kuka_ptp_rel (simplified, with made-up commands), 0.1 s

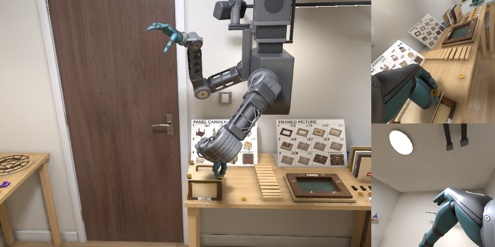R joints 61 7 -34 119 19 -56 50, 503 91 834, 53 77 -34, 48 6 88, 96, tips 15 -12 123, 21 106 124, 4 106 125, -13 107 122. L joints 47 51 -97 117 80 -48 -69, 226 98 147, 2 -1 -100, 59 81 0, 16, tips 15 -32 124, 24 -64 125, 6 -62 125, -10 -43 56. Torso joints 653. Base. Camera 210 1599 992, 11 -93 -35, -99 -11 -3

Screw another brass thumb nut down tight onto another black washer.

L: PTP_REL {A1 1.84, A2 -3.76, A3 -1.04, A4 -2.21, A5 1.43, A6 -6.69, A7 -8.16}
L: GRIP(0.8)
